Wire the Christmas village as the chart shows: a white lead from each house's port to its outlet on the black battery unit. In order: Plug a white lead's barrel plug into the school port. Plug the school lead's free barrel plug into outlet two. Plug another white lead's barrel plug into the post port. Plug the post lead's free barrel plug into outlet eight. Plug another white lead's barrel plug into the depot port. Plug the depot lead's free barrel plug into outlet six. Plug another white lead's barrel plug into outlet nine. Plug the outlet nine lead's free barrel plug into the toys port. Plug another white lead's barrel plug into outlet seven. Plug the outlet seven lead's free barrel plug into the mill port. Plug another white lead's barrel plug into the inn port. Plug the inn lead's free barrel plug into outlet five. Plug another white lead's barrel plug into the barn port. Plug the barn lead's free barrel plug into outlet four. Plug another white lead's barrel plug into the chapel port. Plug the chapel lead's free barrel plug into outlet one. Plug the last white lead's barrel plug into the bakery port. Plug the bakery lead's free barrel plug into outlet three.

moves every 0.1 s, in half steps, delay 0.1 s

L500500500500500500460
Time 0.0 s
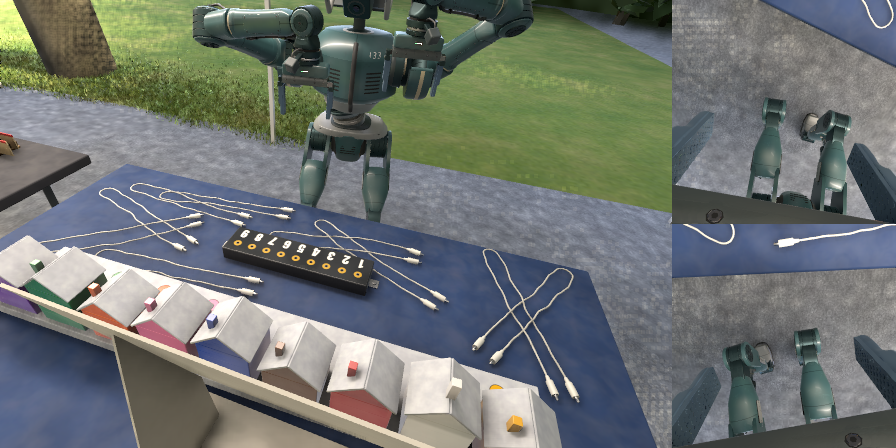C538 R488588477499600500401499511110e421546511 L551569474500600500401500511110e617525508

L513500499500500500460
L535500496500500500460
L560500494500500500460
L575500494500500500460
L582500493500500500460e552526530
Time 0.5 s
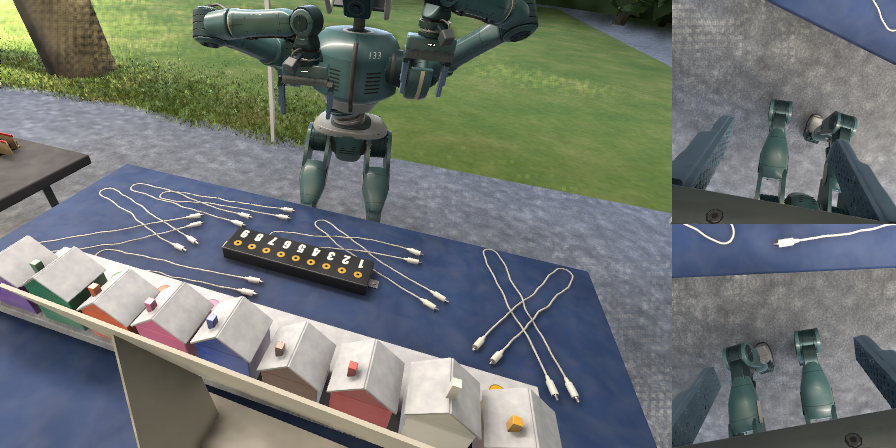C538 R488588477499600500401499511110e421546511 L563568473500600500401500511071e625530511

L585500492500500500460e548526530
L580500492500500500462e543528526
L571502492e536526523
L558502493
L541500496501500498500
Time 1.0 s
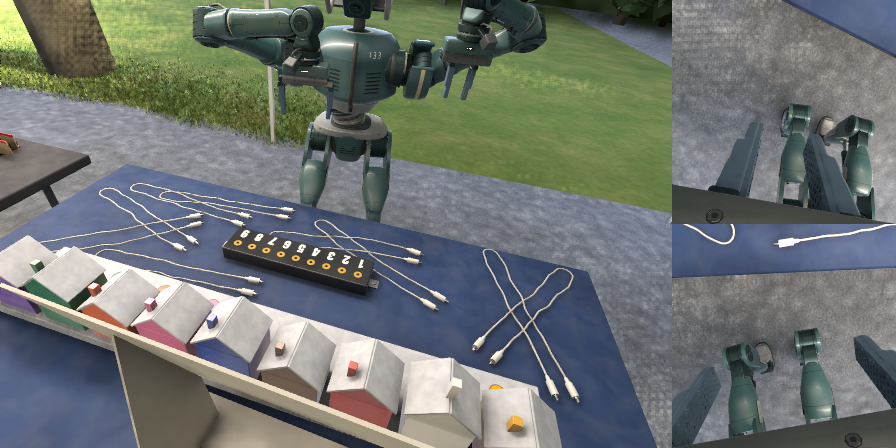C538 R488588477499600500401499511110e421546511 L583569470499600500401499511026e637537518

L523498497
hold
L500500500
hold
hold
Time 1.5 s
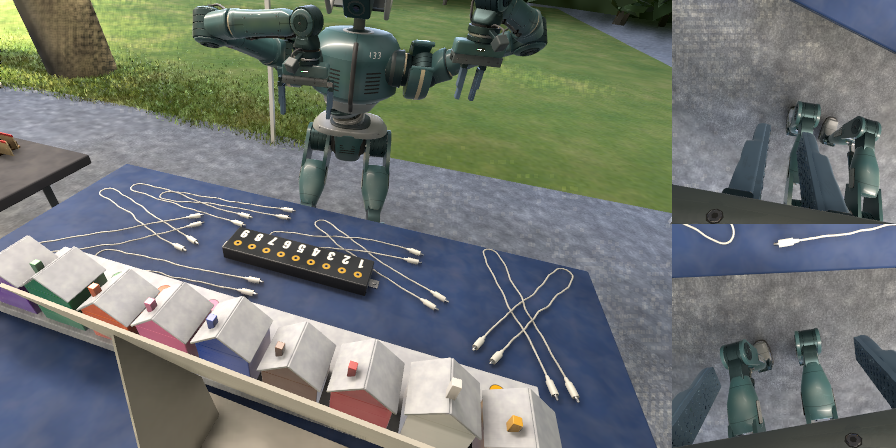C538 R488588477499600500401499511110e421546511 L586568470500600500401500511024e638538519

B503500499
B513500495
B525499490
B537498486
B548497482
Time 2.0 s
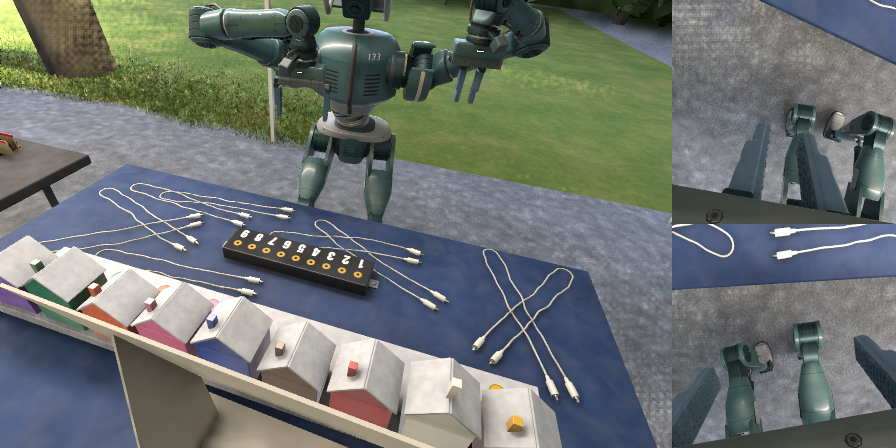C538 R484588469499600500401499513110e418546504 L581568459500600500401500514024e635538507

B556497479
B561497476
B563497475
B562497475
B561497476
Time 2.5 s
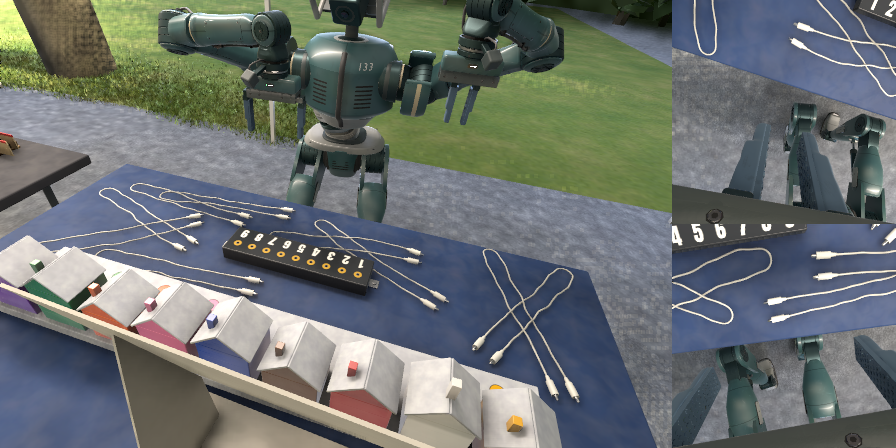C538 R469588440499600500402499522110e406546481 L565569422500600500403500523024e622538465

B557497478
B549497481
B540498485
B529499489
B516499493
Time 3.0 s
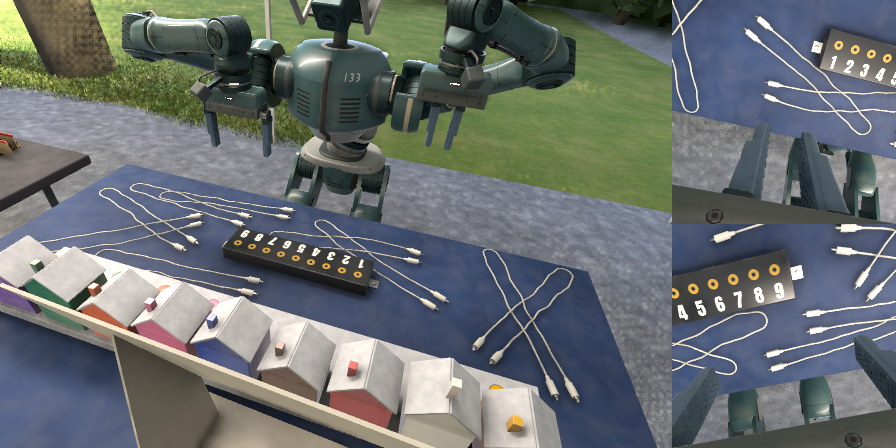C538 R456588420499600500404499528110e396546465 L550569395500600500404500529024e611538434

hold
hold
hold
hold
hold
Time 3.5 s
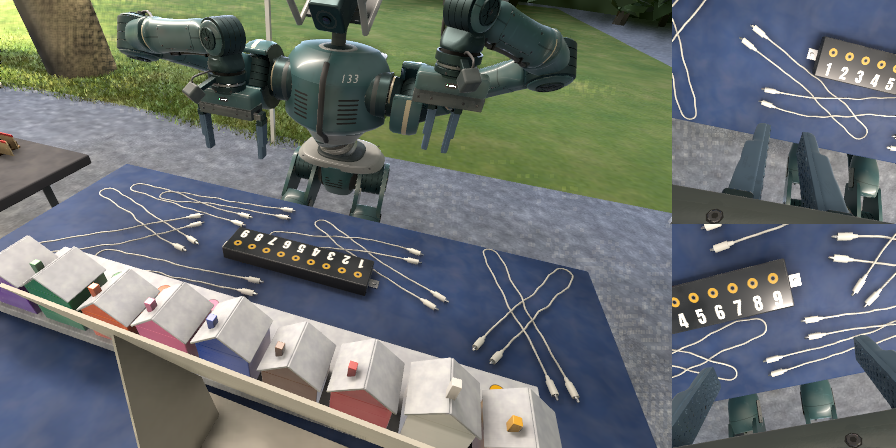C538 R455588419499600500404499529110e396546464 L550569394500600500404500530024e610538433

hold
R504506502506514492460
R508512501514532482460
R513518499525550474460
R519520497532560466460
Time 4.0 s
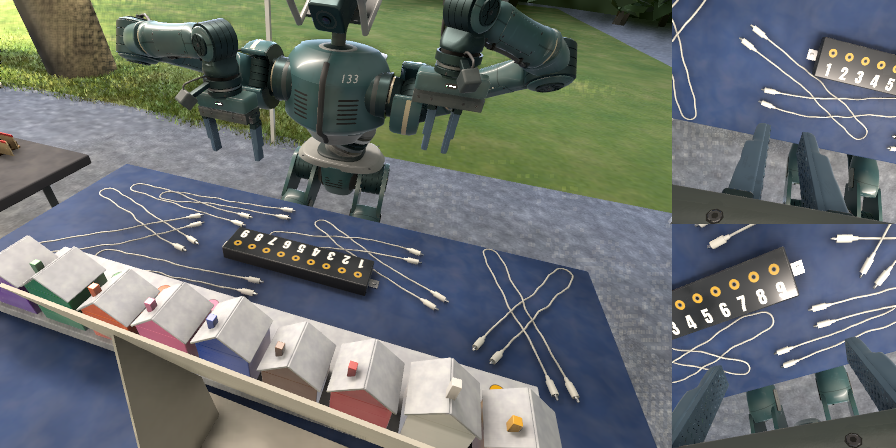C538 R457590419512599509413506549088e394549464 L550568394500600500404500530024e610538433

R520518494536566463460
R521514492540568465460e484530506
R522512490541566466460
R522510486541566468463
R520508480542564468500
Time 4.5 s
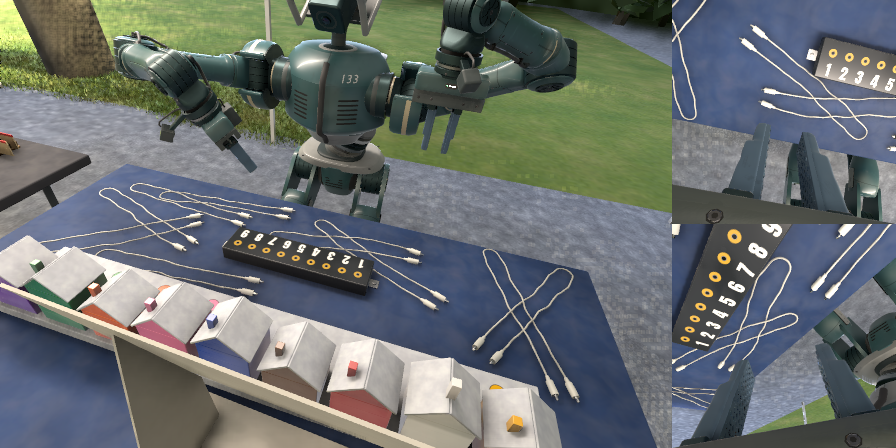C538 R463594417553582523461499592043e390559466 L550569394500600500404500530024e610538433

R519506478545564467500
R518506475547564468500
R515504472548562471500e484528517
R515506467552560473500e486522518
R514506464552560473500e488518517
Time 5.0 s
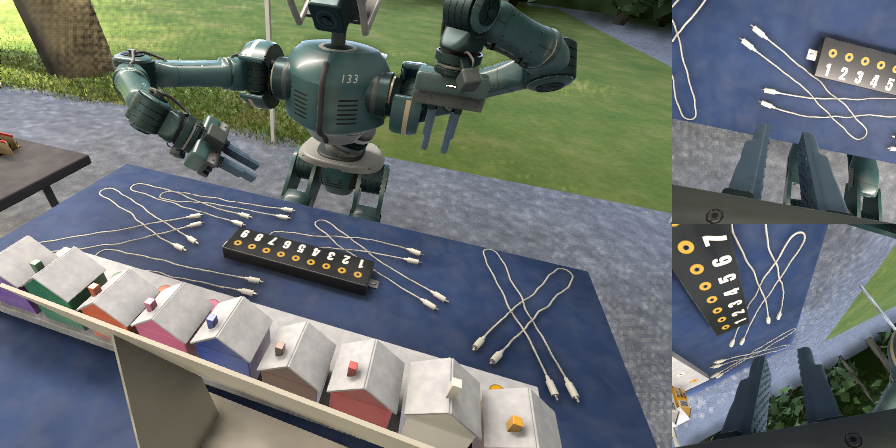C538 R467595409584553512513459590024e385567469 L550568394500600500404500530024e610538433

R512508464553558473500
R510508463555558474500
R508510462558556473500
R507512459560556474500
R504514456560556474500
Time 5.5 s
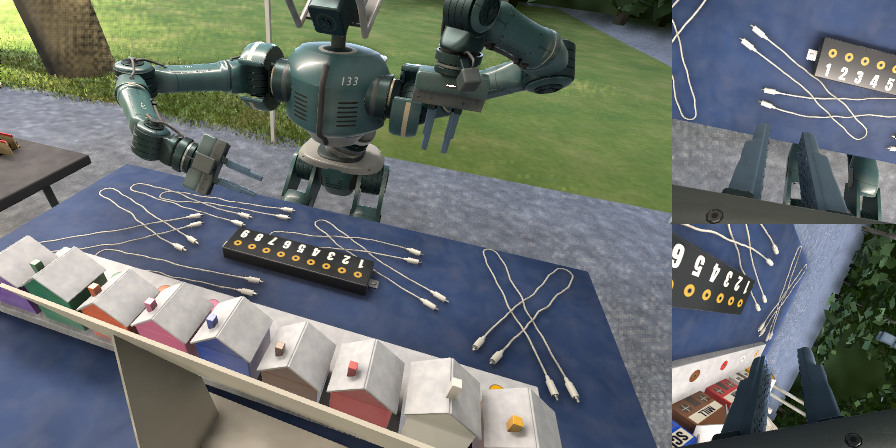C538 R470598399594532486535415541024e383572473 L549568394500600500404500530024e609538433

R502516455558554473500
R501518454559554471500
R499518453558554473500
R496516455559554471500
R494516458552550473500
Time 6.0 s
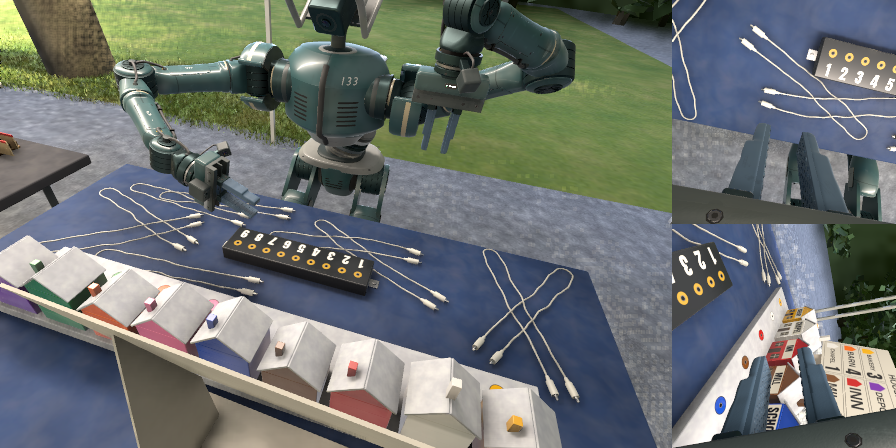C538 R471602386586525455514405473024e383572473 L550568394500600500404500530024e609539433

R494512473531532483500
R498504490511512494500
hold
hold
hold
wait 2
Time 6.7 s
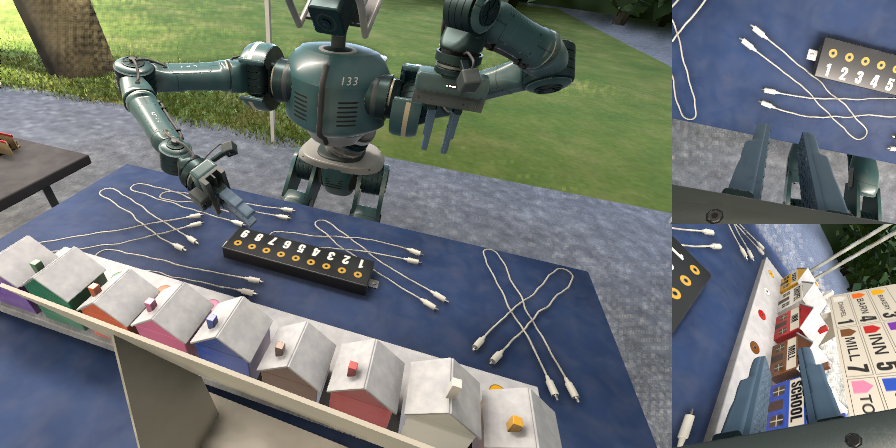C538 R470604383580526447502409459024e383571472 L550568394500600500404500530024e609539433

R502498501
hold
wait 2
R495510482524522486500
R489518465547546473500
R487522459556556468500
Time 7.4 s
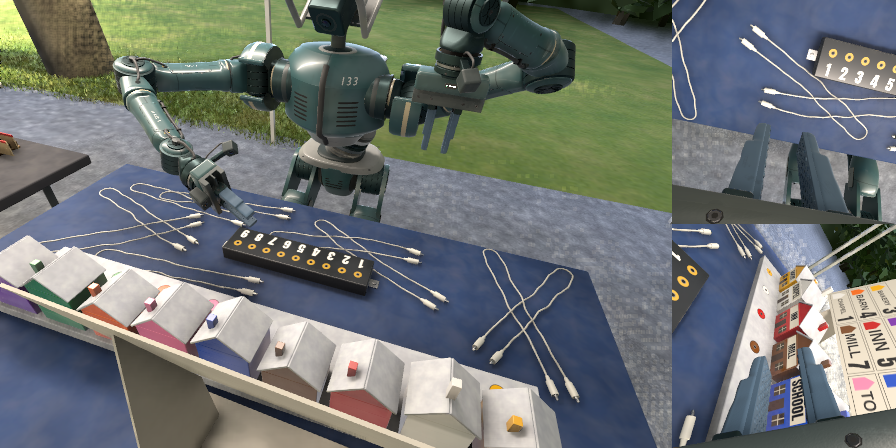C538 R469605380576528441491415448024e385568471 L549568394500600500404500530024e609539433

R487524466553556469500
R485526469553558469500
R483526475553558469500
R482526481553558469500
R482526487551560470500
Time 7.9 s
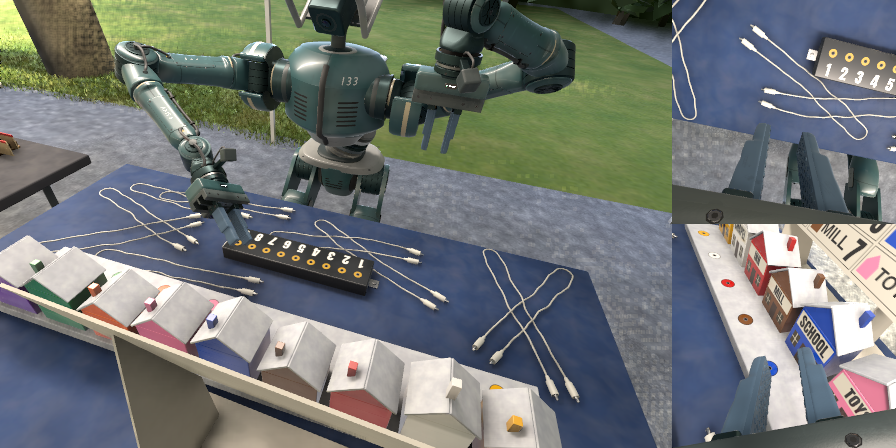C538 R466611372550544425438458434024e392557464 L550568394500600500404500530024e609539433

R479526493551562470500
R477524498550560467500
R477522503548560466500
R477524507546560466500e515496487
R480524511547562464500e505512489
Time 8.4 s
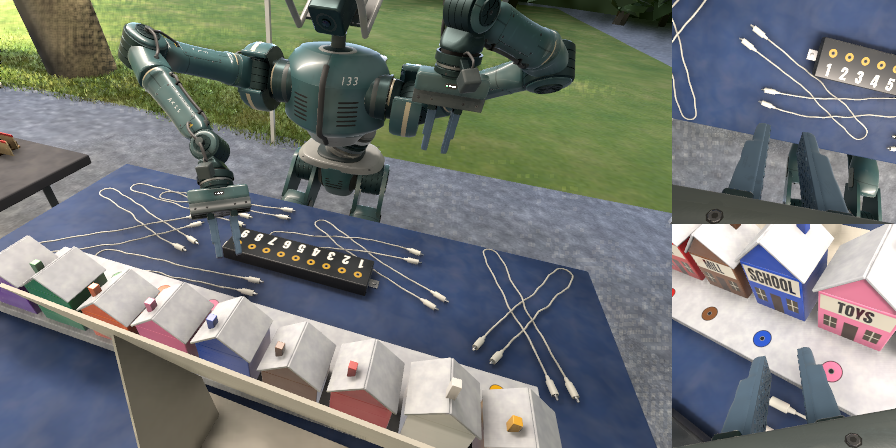C538 R460618370525568431404507473024e399550459 L550568394500600500404500530024e609538433

R483526514546560459500e501516492
R486524516545558459500
R488522517545556459500
R493522516545556457500
R493524516546556455500
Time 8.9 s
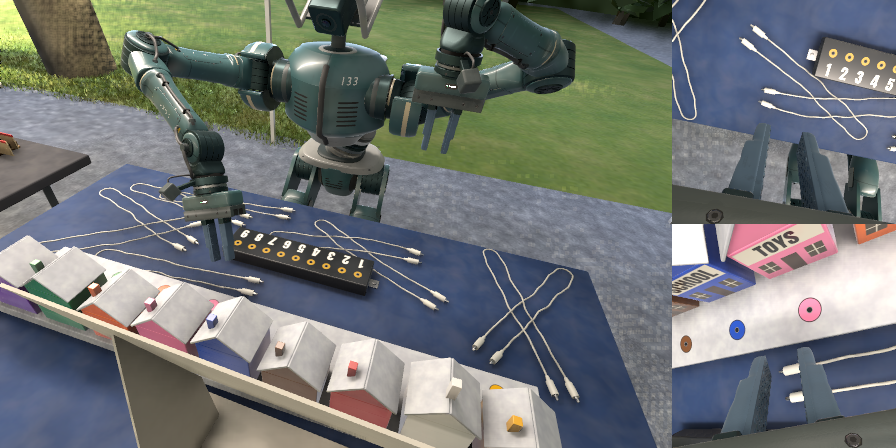C538 R455625374522586454417541537024e399556457 L550568394500600500404500530024e609539433

R495524515544556454500
R497524512544558456500e495530496
R499524508545556457500e498532495
R499522506545554457500e497536497
R500522504545556457500e498540495
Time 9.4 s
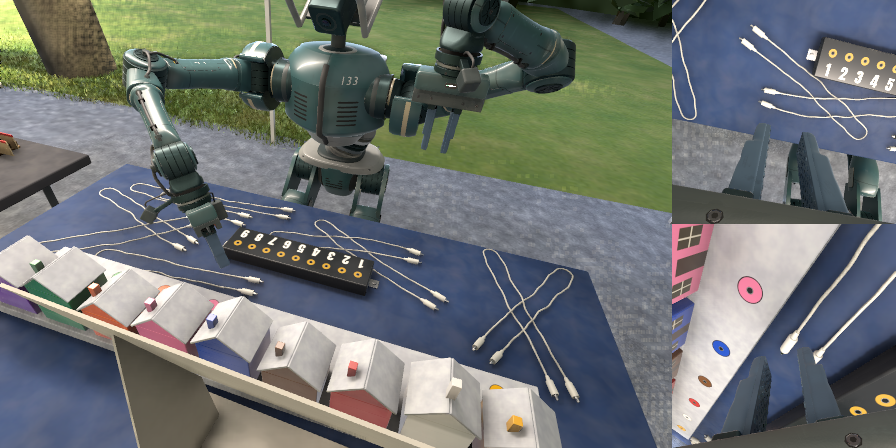C538 R454631377541588476470538587024e398566456 L550568394500600500404500530024e610539433

R499520502546556461500e500536496
R500518500545552463500e502532495
R501516498538542469500e501532498
R499510497522526481500e501520498
hold
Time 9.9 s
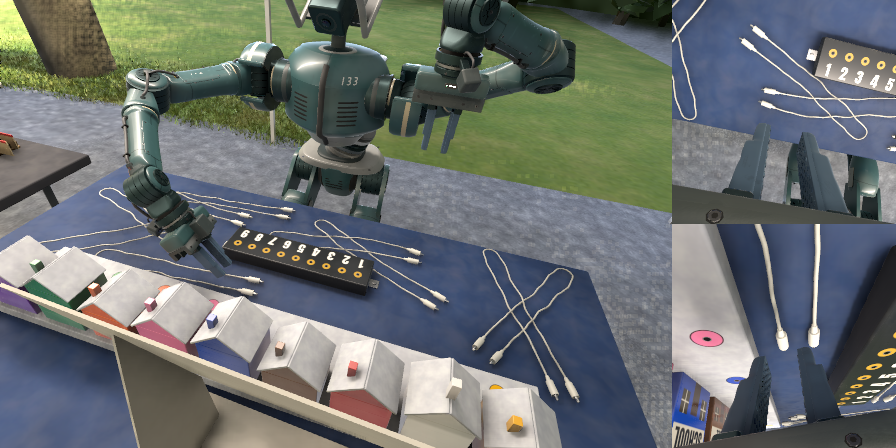C538 R454636377561578486521501598024e398574455 L550568394500600500404500530024e610538433

R500500500500500500500
hold
R502502501
R514504498
R527508494
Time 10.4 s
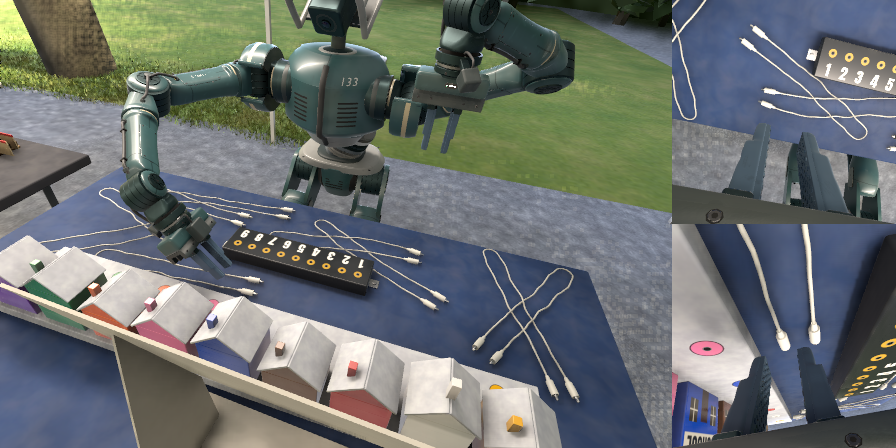C538 R455636377561578486522500598024e398574454 L549568394500600500404500530024e609539433

R539514491
R543520491
R538524493
R529526493500502500500
R517526497
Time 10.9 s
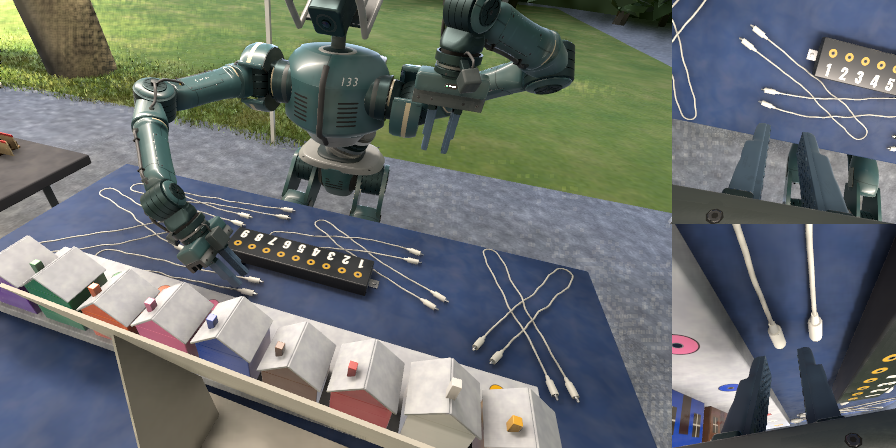C538 R465641375561578486522500598024e404577450 L550568394500600500404500530024e609539433

R506526501
R500522500
R498514499
R500510500
R500508500
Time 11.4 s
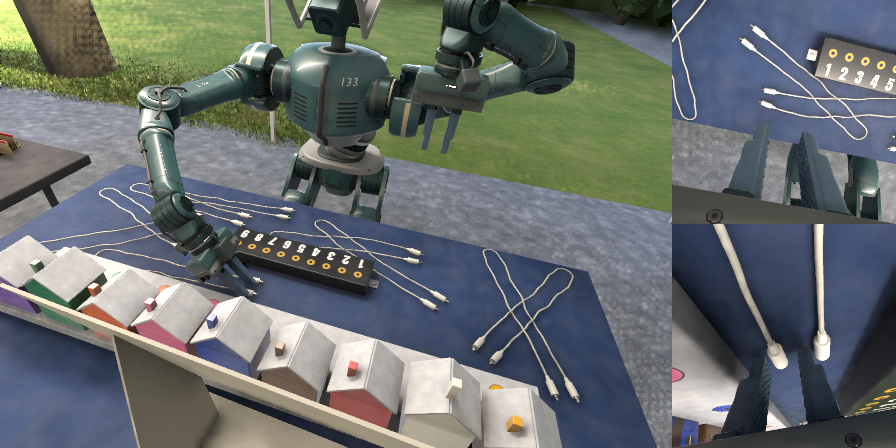C538 R466646375561578486522500597024e405580449 L550568394500600500404500530024e609539433

hold
hold
hold
R500502500
R500504500
R500506500
R500500500
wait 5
R502500501500500500476
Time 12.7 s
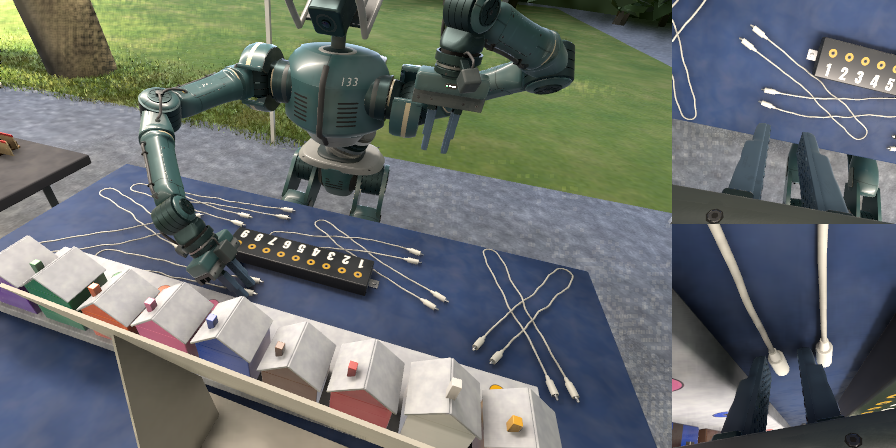C538 R466647375561578486522500597024e405581449 L550568394500600500404500530024e609539433

hold
R503500499
R503498499
R500486500
R500474500499498502500
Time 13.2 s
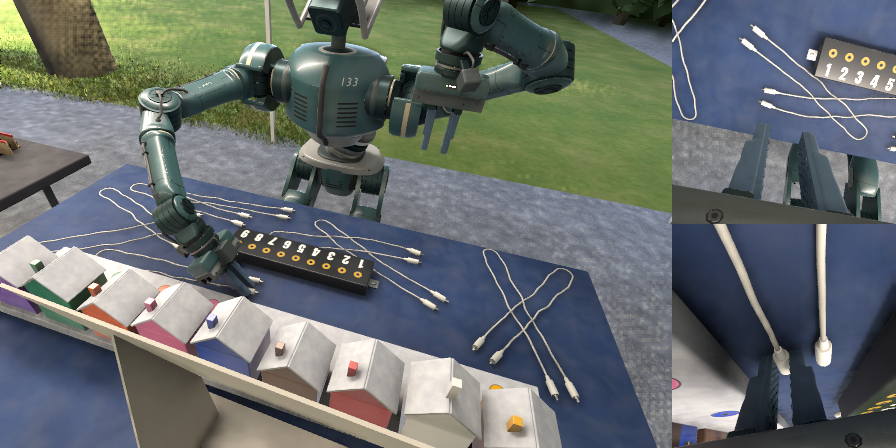C538 R467646375561578486522500597011e405580449 L550569394500600500404500530024e609539433

R500470500502490510500
R500470500504480521500
R501466498503470532500
R500462500503464537500
R501458498502462540500
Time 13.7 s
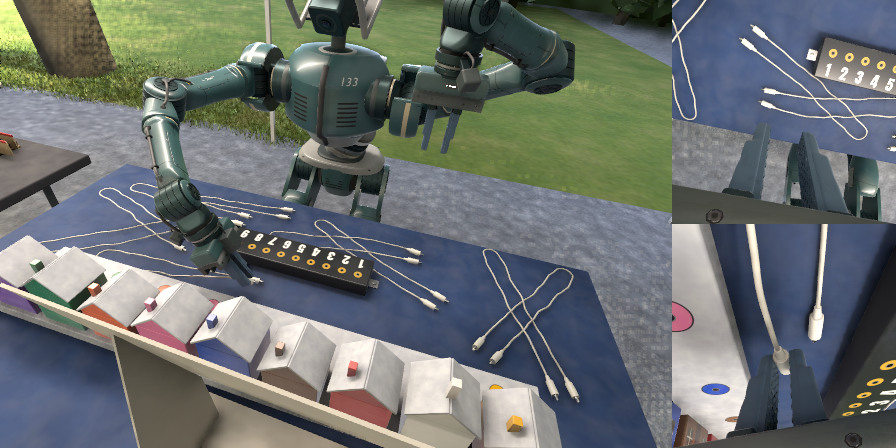C538 R467637375545589499501501600011e413571444 L550568394500600500404500530024e609539433

R500458496497462540500
R502460495496462540500e565454481
R504462491494462539500e566456485
R506462485489462539500
R508466482486462537500
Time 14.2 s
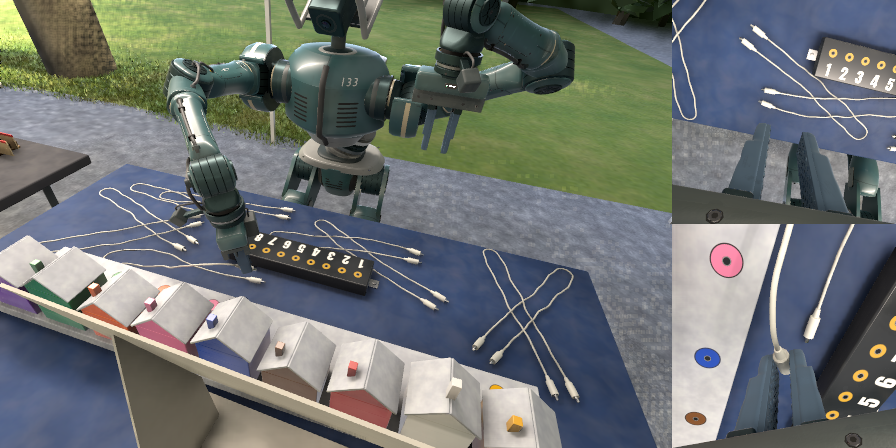C538 R467627373508600503466500594011e430560439 L550568394500600500404500530024e609539433

R512472477484462537500
R515478472482462536500
R517484466478462534500
R517490466475462531500
R518496464474462530500
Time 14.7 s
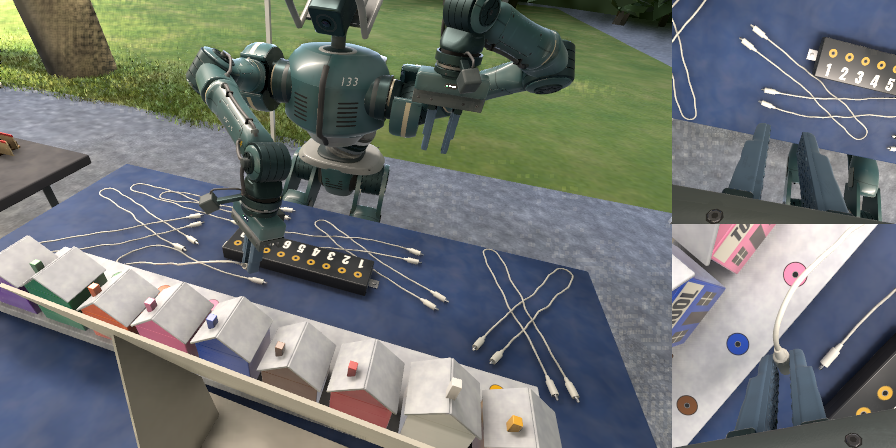C538 R471621365478596481435500576011e443554438 L550569394500600500404500530024e609539433

R520500465472462529500e517494501
R520504465469462526500e500502500
R517508466468462523500e492506499
R514516469467464520500e486510498
R513522471466464518500e477520497
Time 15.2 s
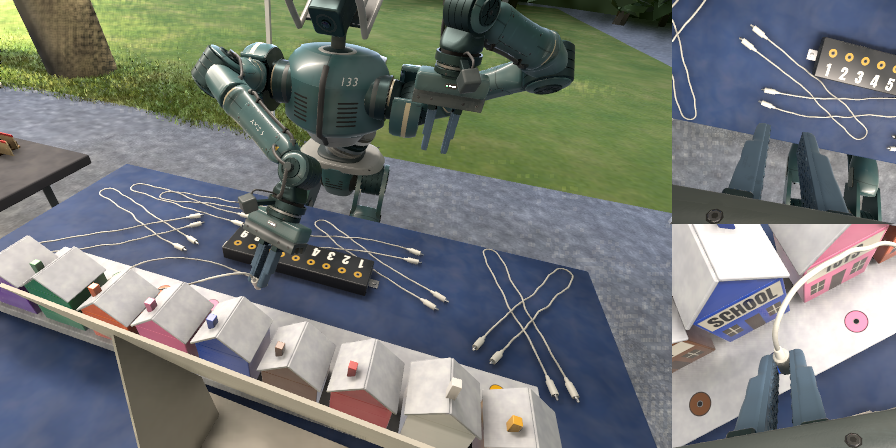C538 R476623356470578446412500548011e444555438 L550568394500600500404500530024e609539433

R512524479468466514500e473522497
R508526488471470511500e475520498
R504530495482482507500
R501530498492492503500
R501520498e495518498
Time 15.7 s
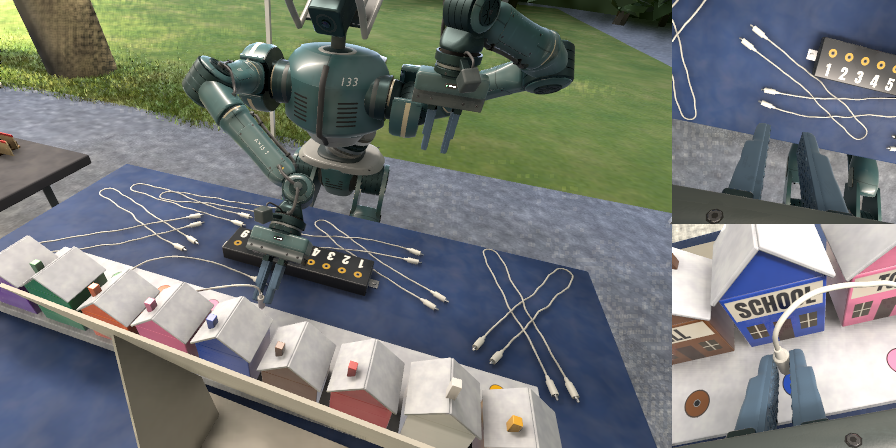C538 R478631353478563425404500528011e439560437 L550568394500600500404500530024e609539433

Re496510498
hold
hold
R497512501
R494524504
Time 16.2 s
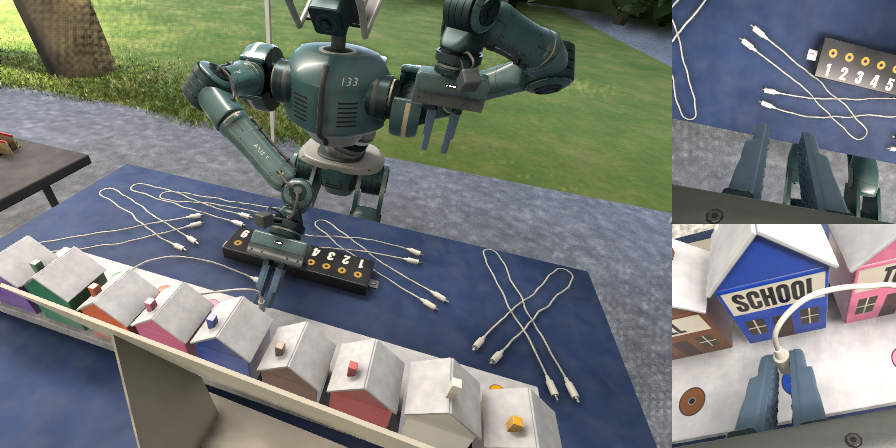C538 R478633353478563425404500528011e439562437 L550568394500600500404500530024e609539433

R497526503
R499520502e495522498
R500518500e492524499
R498516499e492524499
R499516502502500501500
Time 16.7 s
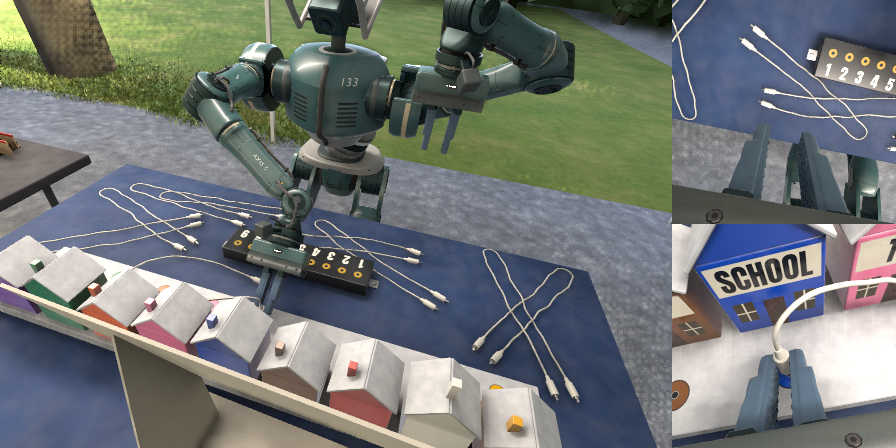C538 R478638354478563425404500528011e437568436 L550569394500600500404500530024e609539433

R501516503503500499500
R501520503504500500500
R503522503505500498500
R502524505505500498500
R502526505
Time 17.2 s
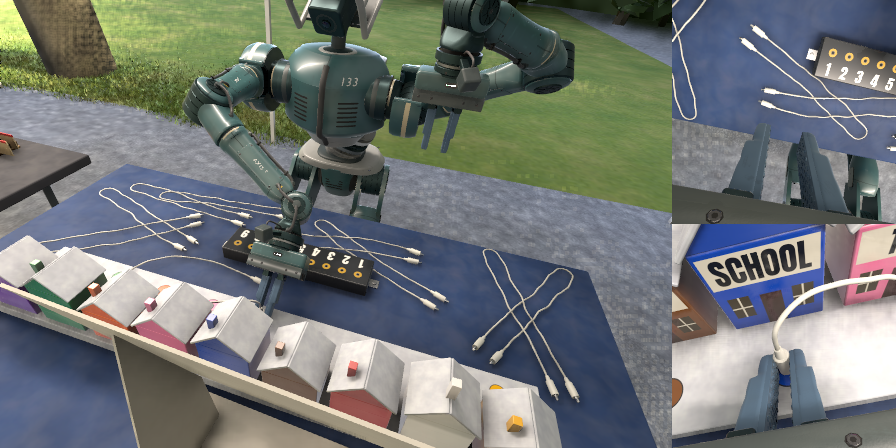C538 R478640354478563425404500529011e437570436 L550568394500600500404500530024e609539433

R502528505
R502522505
hold
hold
R501516503
R501510503504500500500
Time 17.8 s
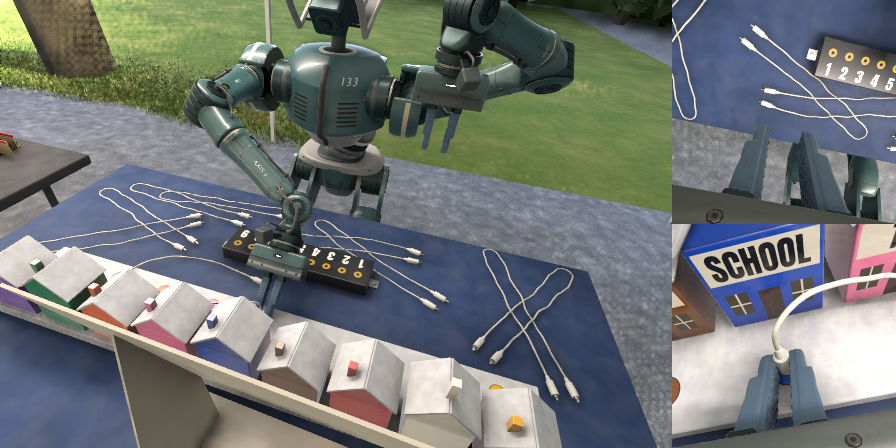C538 R478641354478562425404500529011e437571436 L550568394500600500404500530024e609539433

R500504500502500501500
R500500500500500500500
R500498500
hold
hold
R500498500500500500513
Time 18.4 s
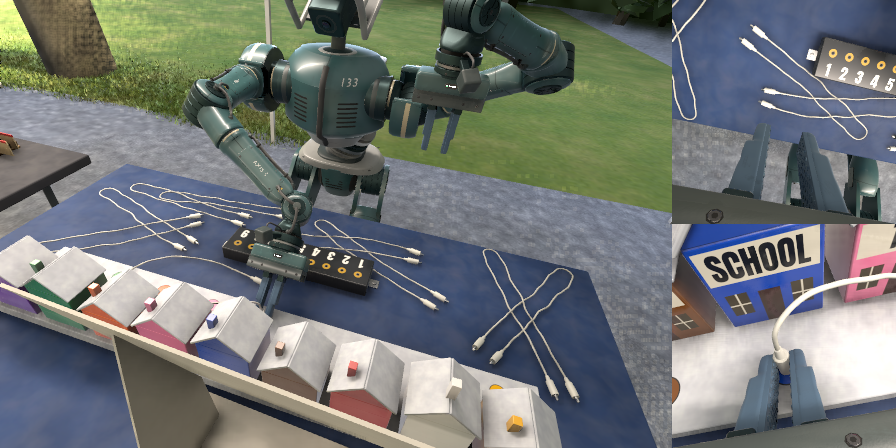C538 R478641354478563425404500529011e437570436 L550568394500600500404500530024e609539433

hold
hold
hold
R502492510
R509474528
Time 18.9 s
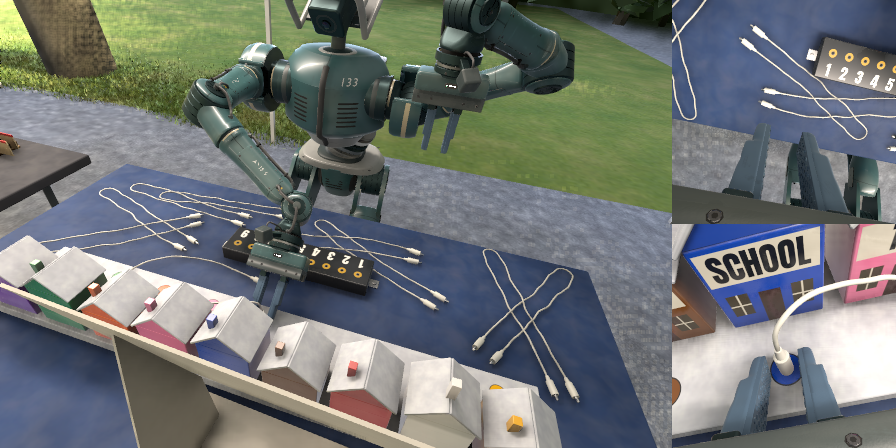C538 R478640354478563425404500529024e437570436 L550568394500600500404500530024e609539433

R513454539504502500500e490458507
R514440543511508496500e494448508
R509438535521516492500e500450509
R502446525534526487500
R494456519540530483500
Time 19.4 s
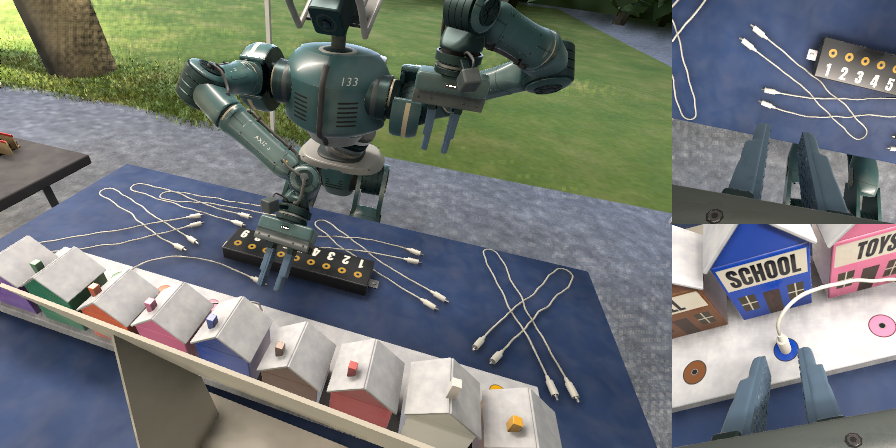C538 R480627363475571435407500536024e436558438 L550568394500600500404500530024e609539433

R482464521540530478500
R469472521539532476500
R462482522538530473500
R458492521536530472500
R453496516535532472500
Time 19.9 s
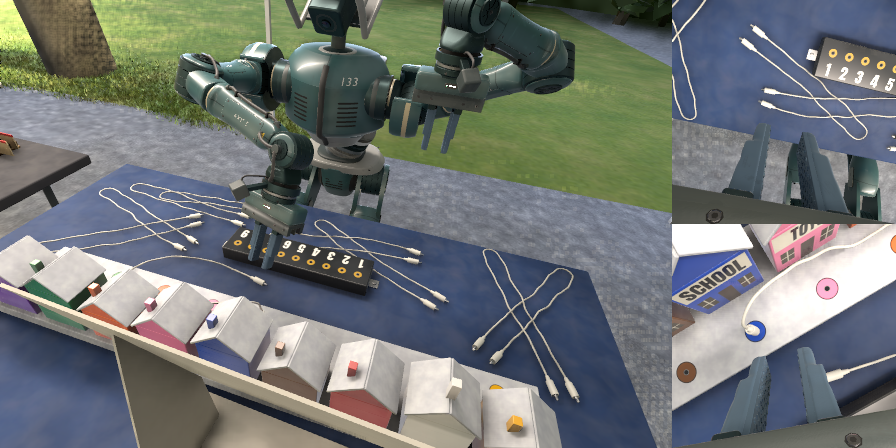C538 R473618369480594473421501561024e432560439 L550568394500600500404500530024e609539433

R453498516533532469500
R453502516530530467500
R452506518528530466500
R455510517527530464500
R460518517523532462500e464526508
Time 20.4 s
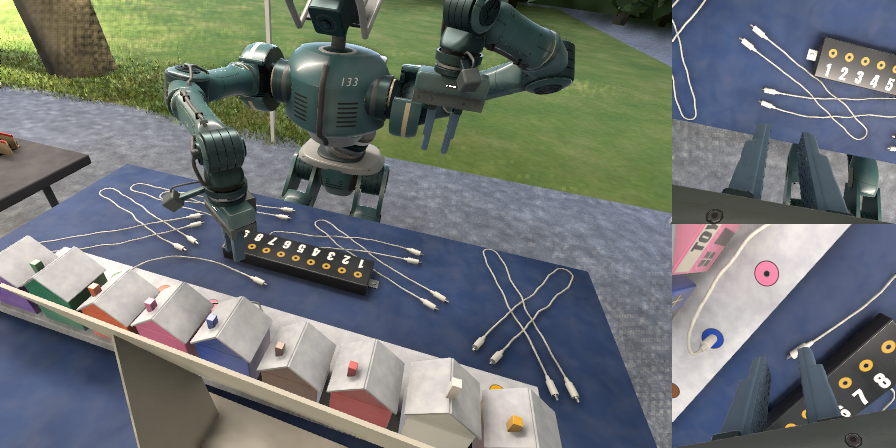C538 R460619373507600505442500582024e424567440 L550568394500600500404500530024e609539433

R464528517521532461500e459534514
R474536515520530461500
R486544511518530460500
R496544509513530462500
R504542506509526465500
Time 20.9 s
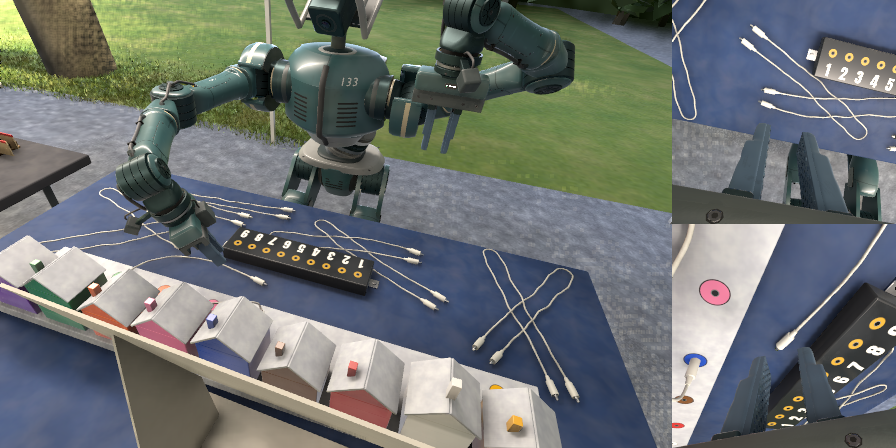C538 R453627377546588515468500595024e413579444 L550568394500600500404500530024e609539433

R509538504508518473500
R510534502505510485500
R508524501
hold
R500502500500500500500
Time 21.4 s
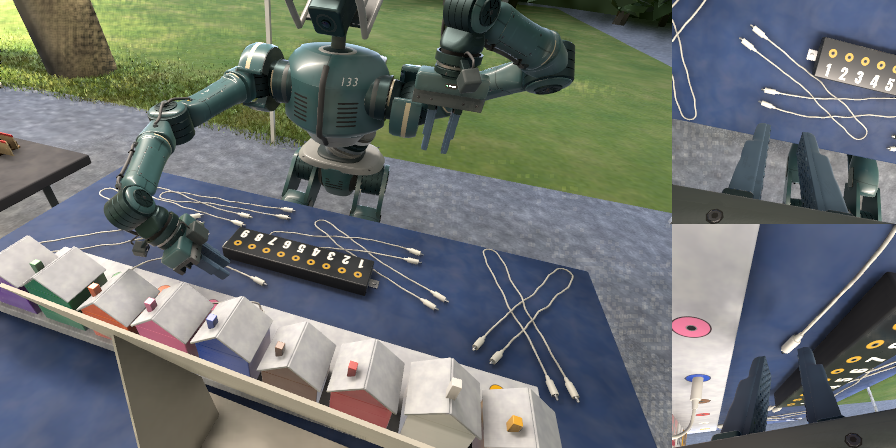C538 R455636378562578513480500598024e411587445 L550568394500600500404500530024e609539433

R500500500
hold
R503500503501506498500 L511500496
R508502508500516496500 L530500491
R511504516499528493500 L545500487
R514504522500536489500e433510553 L553500484
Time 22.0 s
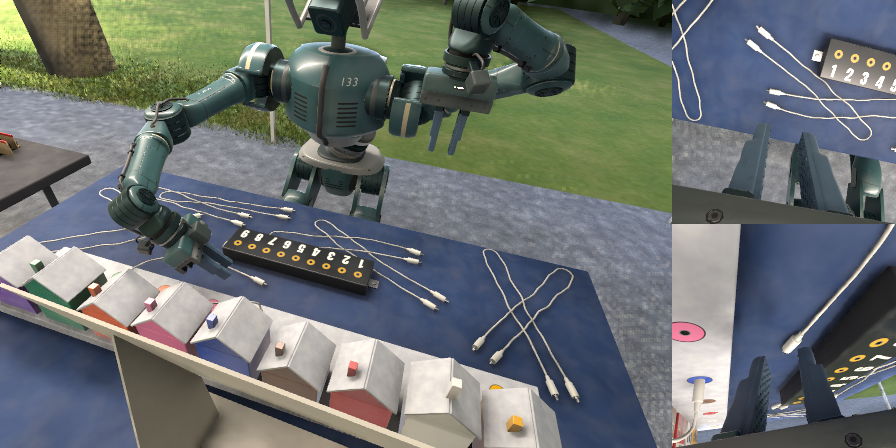C538 R457636379565576505491500600024e404588450 L555568392500600500404500530024e612541434

R516504523499540487500e435510557 L550500485
R515504520499536488500e449512552 L540500489
R512504518500530491500e462510542 L525500493
R510502513499522493500e473506532
R505502509498512495500e483500519
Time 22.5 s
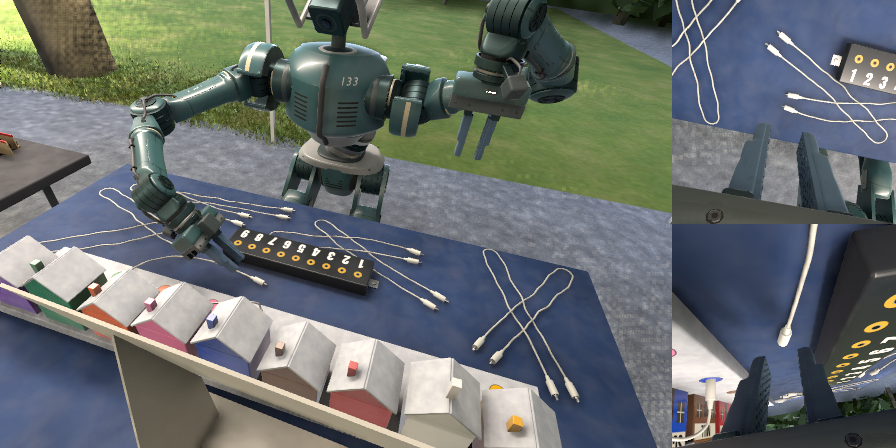C538 R460637385571569484522500598024e392590463 L564568390500600500404500529024e616544436

R501500503499504497500e494502508 L500500500
hold
hold
hold
hold
hold
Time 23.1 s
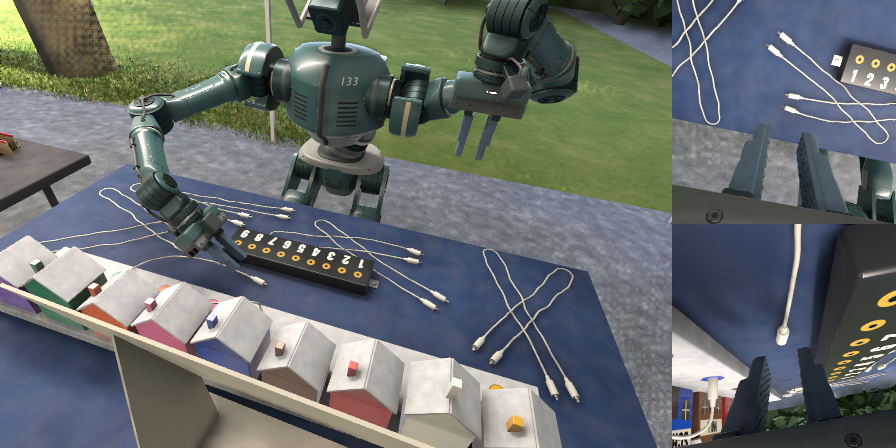C538 R460637385571568482524500597024e391591464 L564568390500600500404500529024e616544436

R500502500
hold
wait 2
R512504497500500500505
R525506493
R535512491
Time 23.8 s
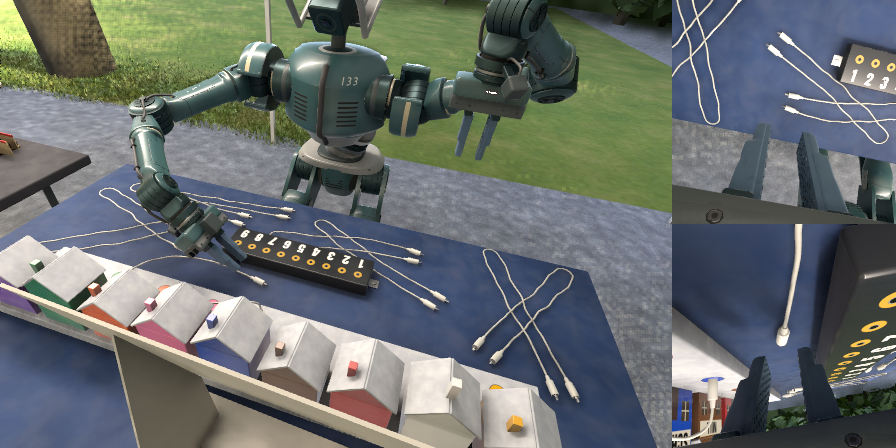C538 R462638384571568483523500597029e392591462 L564568390500600500404500529024e616544436

R539516491
R535522491
R525524493
R512522497
R504522500
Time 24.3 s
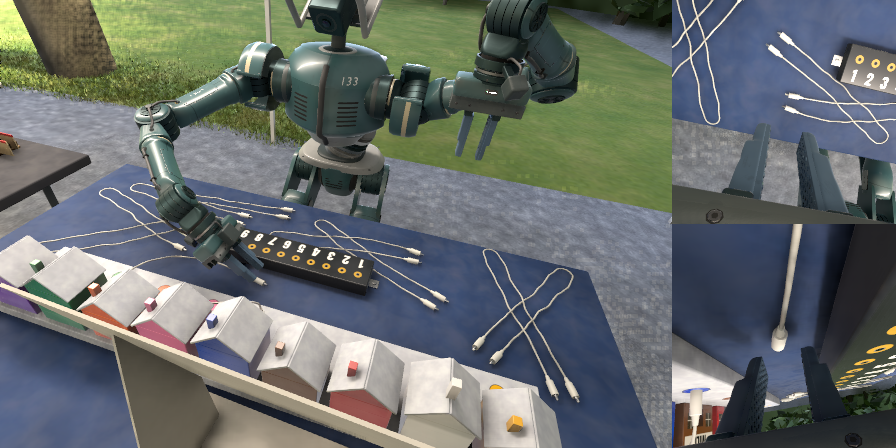C538 R470643382571568483523500597029e397594459 L564568390500600500404500529024e616544436

R502520501
R501514498
R499510497e502498495
R500506500
R499504502
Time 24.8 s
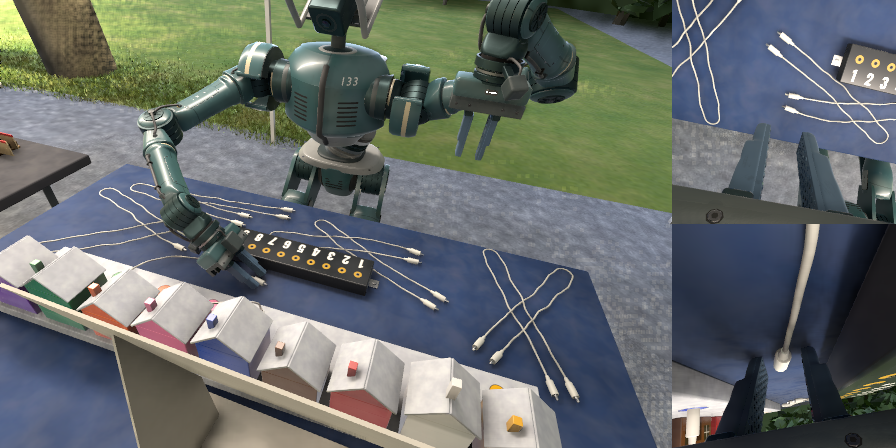C538 R471647382571568483523500597029e397595458 L564569390500600500404500529024e615544436

hold
hold
R502502501502498501471
R503502499
R502500496500500500500
R501498498
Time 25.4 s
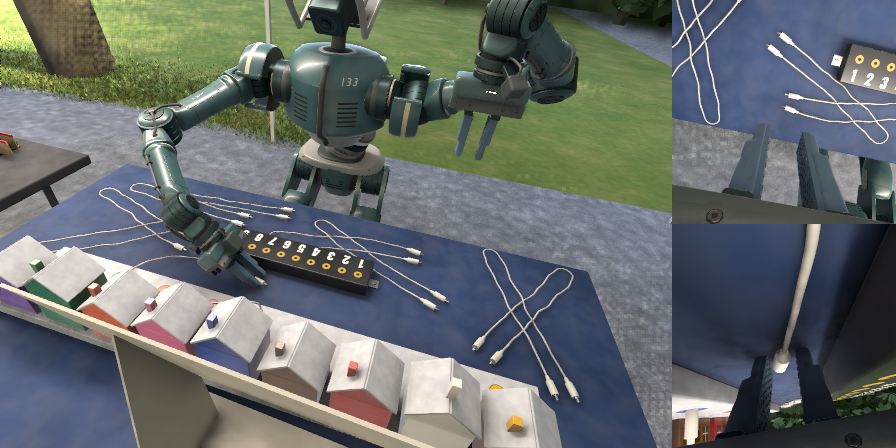C538 R471647382571568483523500597012e398595458 L564568390500600500404500529024e615544436

R500488500
R500474500499498502500
R500466500500488509500
R500462500503476519500
R500456500505466528500
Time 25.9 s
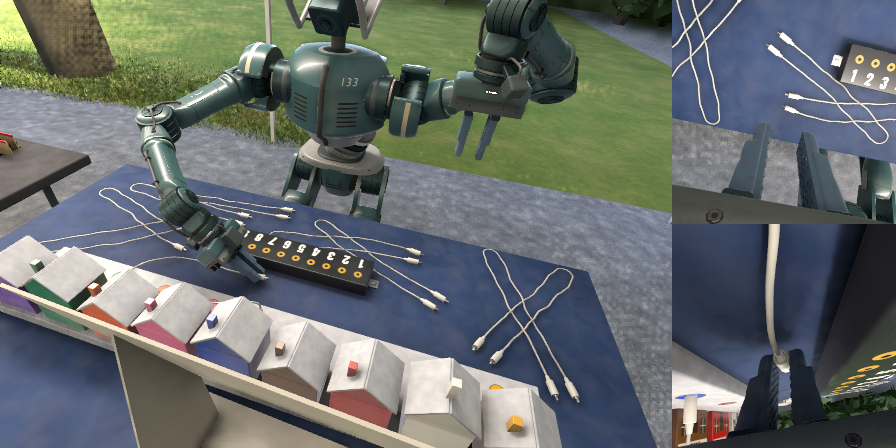C538 R471641382569571488517501599011e399590455 L564568390500600500404500529024e615544436

R503450499502460534500
R507448499500458535500
R511450500497458536500
R519454502495458537500
R527458503491458535500e565440467
